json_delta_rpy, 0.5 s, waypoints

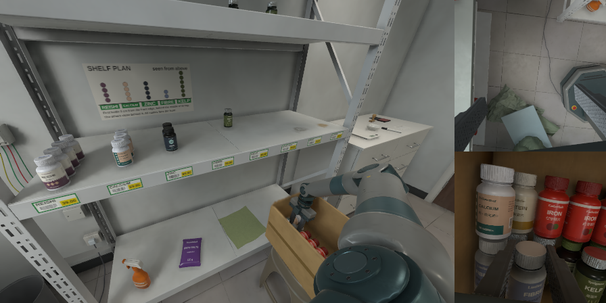R 358 -743 304, 4 13 -99, -97 26 0, 42. L 503 549 1105, 0 0 -100, 0 -100 0, 128. Base. Head -40 28. Camera 123 -60 1107, 68 -57 -46, -64 -77 0

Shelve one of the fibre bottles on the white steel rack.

{"right": {"position": {"x": 31.6, "y": -23.0, "z": 181.9}, "rotation": {"roll": -11.7, "pitch": 3.6, "yaw": 13.1}, "grip": 0.25}, "left": {"position": {"x": -0.2, "y": 0.3, "z": -0.1}, "rotation": {"roll": -0.1, "pitch": -0.1, "yaw": 0.0}}, "base": {"forward": -0.1, "left": -0.1, "turn_left": 0.0}}
